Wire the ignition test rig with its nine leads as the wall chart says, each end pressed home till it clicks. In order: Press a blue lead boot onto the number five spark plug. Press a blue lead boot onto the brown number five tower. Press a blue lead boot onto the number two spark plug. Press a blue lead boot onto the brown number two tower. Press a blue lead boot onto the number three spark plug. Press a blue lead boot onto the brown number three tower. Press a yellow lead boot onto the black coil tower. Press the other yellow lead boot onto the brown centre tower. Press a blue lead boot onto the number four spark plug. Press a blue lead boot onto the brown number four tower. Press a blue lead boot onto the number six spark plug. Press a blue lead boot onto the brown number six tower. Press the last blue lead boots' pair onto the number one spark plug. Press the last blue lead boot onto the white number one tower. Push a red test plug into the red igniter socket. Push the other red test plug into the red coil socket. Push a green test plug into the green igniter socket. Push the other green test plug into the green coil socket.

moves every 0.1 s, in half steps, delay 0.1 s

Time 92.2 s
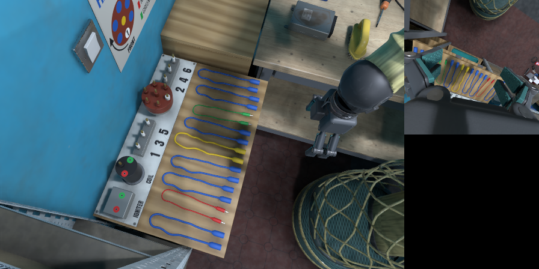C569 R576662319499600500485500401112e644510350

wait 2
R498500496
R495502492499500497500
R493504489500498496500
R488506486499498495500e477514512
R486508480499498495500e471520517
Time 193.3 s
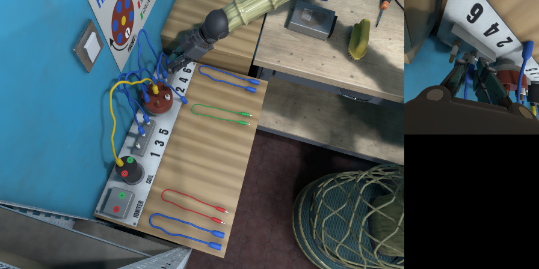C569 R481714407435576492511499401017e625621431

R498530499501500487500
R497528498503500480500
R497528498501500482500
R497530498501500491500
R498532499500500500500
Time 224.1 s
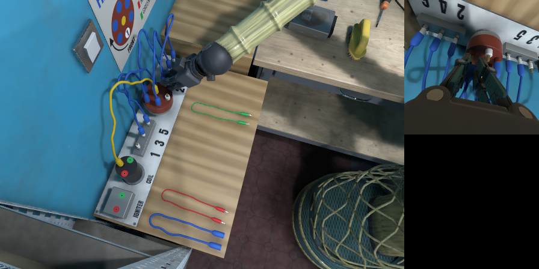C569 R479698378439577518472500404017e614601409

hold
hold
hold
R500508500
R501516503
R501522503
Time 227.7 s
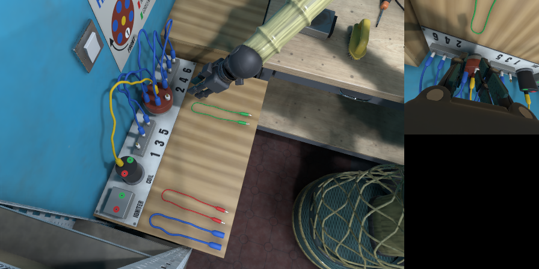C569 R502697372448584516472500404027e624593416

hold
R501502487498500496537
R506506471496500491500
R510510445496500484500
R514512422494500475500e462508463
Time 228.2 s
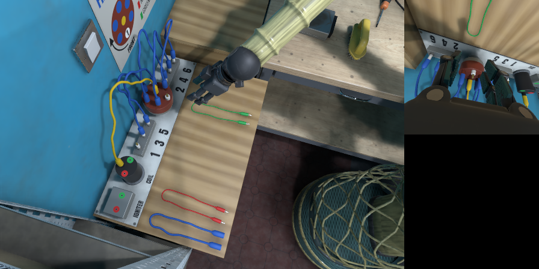C569 R503698368452586514472500404064e623593414

R517516403494500468500e452518457
R520522393491500464500e445524448
R521522389490500463500e444526442
R522520387490500463500e442532441
R522520387490500463500e441538439
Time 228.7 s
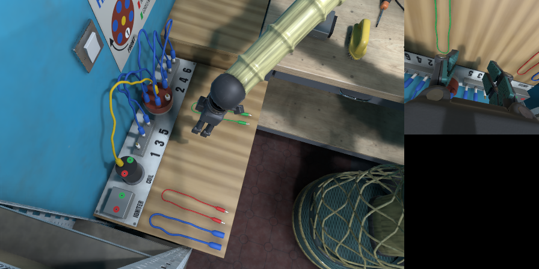C569 R507703341479598506472500404064e610597402

R521522389490500463500e442544434
R521522389491500462500e444548431
R521518389491500462500e445552429
R522518387490500463500e447556426
R521520389490500463500e451560423
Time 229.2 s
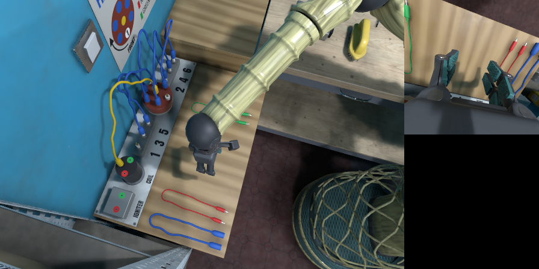C569 R512708310514599497472501404064e594609384

R523520390490500463500e454562418
R521520389490500463500e457566413
R521520389490500463500e461574411
R520520390490500463500e466576407
R521520396490500466500e472576408
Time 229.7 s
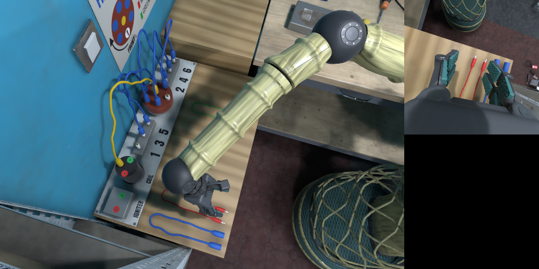C569 R517713280546588487472500404064e581626361

R519516404491500469500e480572413
R514512427494500475500e487562429
R509508451496500484500e493540449
R506506475498500492500
hold
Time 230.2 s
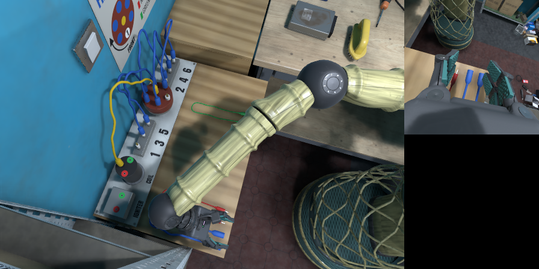C569 R520717260565574482472500404064e576643341

hold
hold
R500500500
hold
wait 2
R498512499500502500464
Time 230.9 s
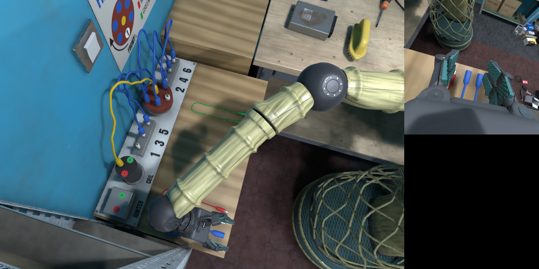C569 R520717260565574482472500404064e576643339

R497526498
R495542497500502500500
R494548499499504502500
R497542498
R500530500
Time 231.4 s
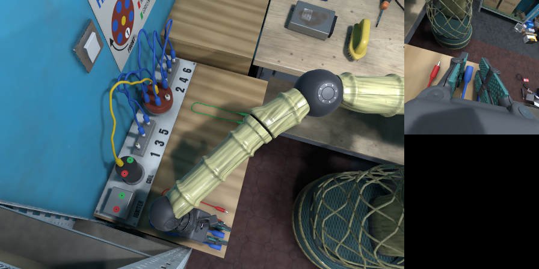C569 R519726259564574480470500405028e575648338

R501516498
hold
R500502500
hold
hold
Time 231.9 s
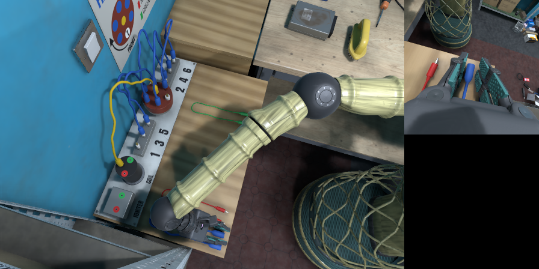C569 R519729259564574480470500405028e575650337

hold
R500498500500500500472
hold
hold
hold
hold
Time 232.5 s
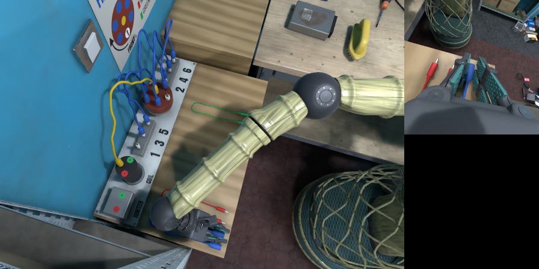C569 R519729259564574480470500405017e575650337

hold
R500488500e501496505
R499464502e503482511
R492446521503494511500e503454523
R482438552505488526500e506424548
R474438578508482537500
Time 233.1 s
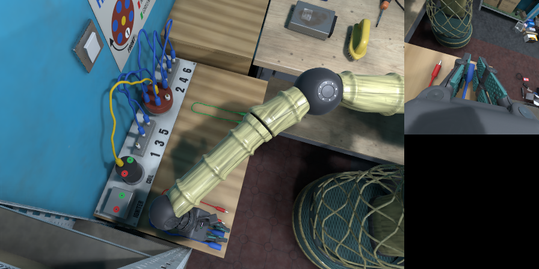C569 R518721262560578483473499404017e576641343

R469440593508478545500
R467444597506476548500e528396580
R467446597505476550500e538404591
R468452595504478551500e544412593
R466458591501480552500e549422593
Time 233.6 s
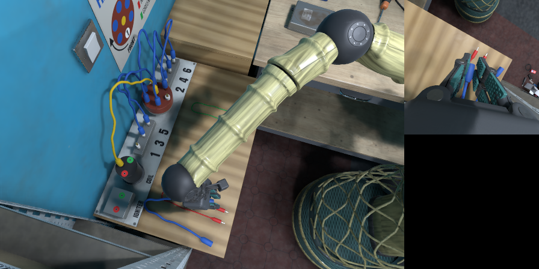C569 R510707288524597497493499400017e585615365

R461466584500480554500e550436591
R458476577498482557500
R456490569494484560500
R452500560491486565500e549466577
R455506547490488559500e540480562
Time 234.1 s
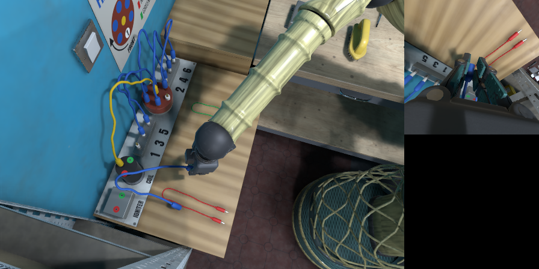C569 R501701307478598498509500400017e597603383

R461510533490490550500e528476531
R466512526493494542500e518480513
R465514523492494540500
R459516524491494539500e502542543
R452518529489494538500e499588574
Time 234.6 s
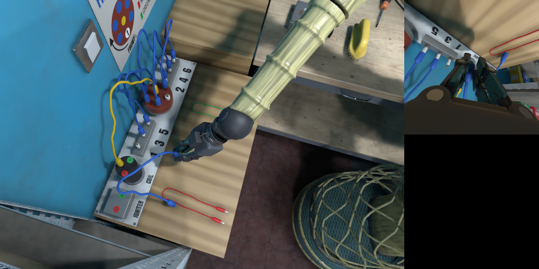C569 R490703317438578489519500402017e604599393

R443516533490494532500
R435514531493496524500
R432510524498498511500
R430508518501500498500
R433504518502502489500
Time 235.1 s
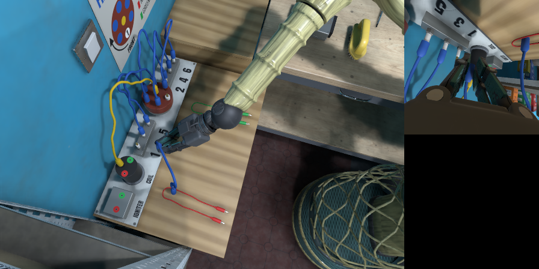C569 R475707325423561481524500403017e602616403

R439502516503502488500
R442498514503502490500e475474426
R452498510504502493500e480504460
R466500510501500494500e486518484
R482500506500500496500e491514495
